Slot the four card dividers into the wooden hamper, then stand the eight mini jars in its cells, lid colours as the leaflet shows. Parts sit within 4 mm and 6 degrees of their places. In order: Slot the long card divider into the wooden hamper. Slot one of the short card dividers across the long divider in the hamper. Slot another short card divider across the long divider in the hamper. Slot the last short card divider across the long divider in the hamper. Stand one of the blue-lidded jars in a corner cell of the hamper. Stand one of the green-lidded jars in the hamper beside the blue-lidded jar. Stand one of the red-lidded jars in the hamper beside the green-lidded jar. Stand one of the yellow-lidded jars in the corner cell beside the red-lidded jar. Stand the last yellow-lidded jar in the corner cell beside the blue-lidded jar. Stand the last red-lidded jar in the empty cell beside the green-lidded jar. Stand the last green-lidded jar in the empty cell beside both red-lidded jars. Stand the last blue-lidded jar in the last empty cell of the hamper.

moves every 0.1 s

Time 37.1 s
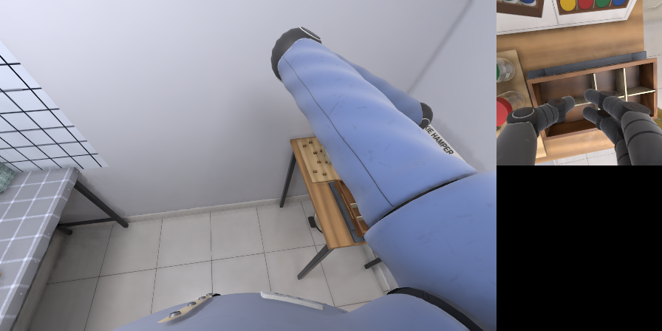C551 R629690374505600493487494401013t500482677i515517678m485517678e527555377

R488494525501516496500e489489498
R489496524502516496500
R489497522502517496500
R488498522503517496500
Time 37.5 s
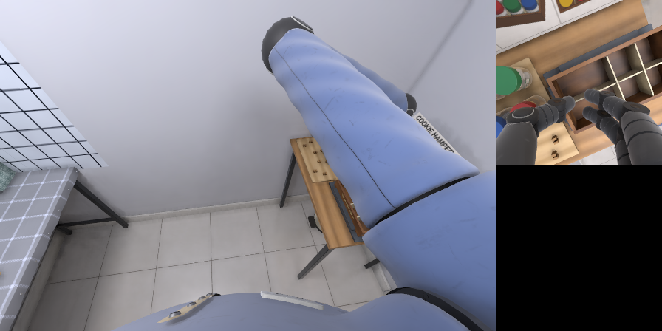C551 R624689385509599495462498408013t500482677i515517678m485517678e521550376

R488500522503516496500
R489500521503516496500
R489500521503516496500
R489500520504516497500
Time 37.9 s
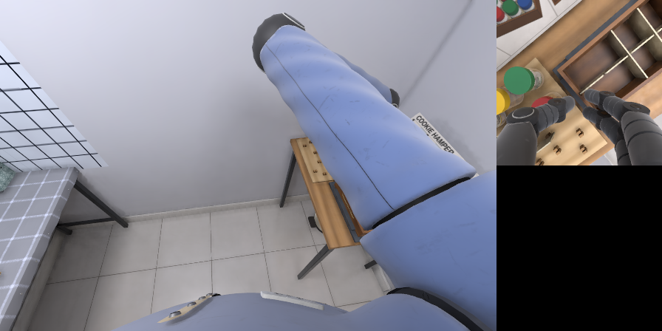C551 R619690395513599496440505420013t500482677i515517678m485517678e516548374

R489500520504517497500
R489500521504516496500e495494499
R489500521504516496500
R488501522505516496500
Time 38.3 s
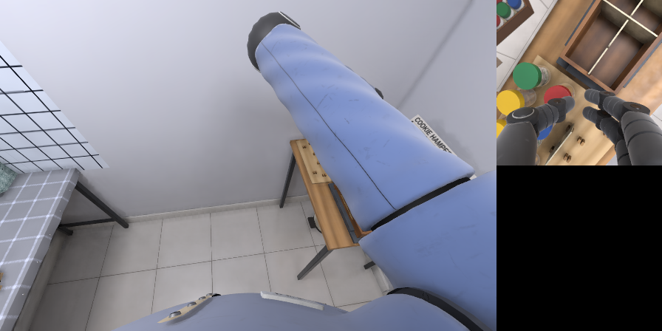C551 R615693405517598498422513439013t500482677i515517678m485517678e513547373

R489502521505516496500
R489499523505516497500
R488500523505516497500
R488501523505516496500
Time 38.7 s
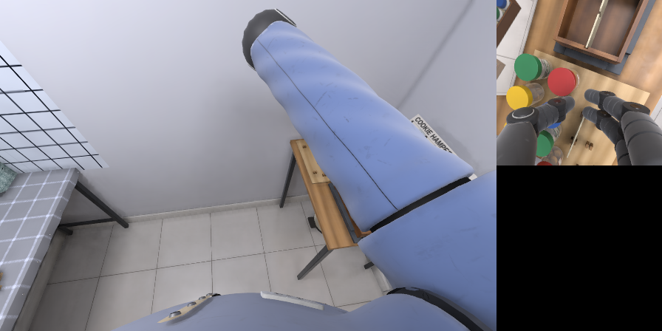C551 R610694415522598500410520462013t500482677i515517678m485517678e511546372

R487501525506515496500
R486501526506515497500
R486501527506514497500
R489500521505510498500
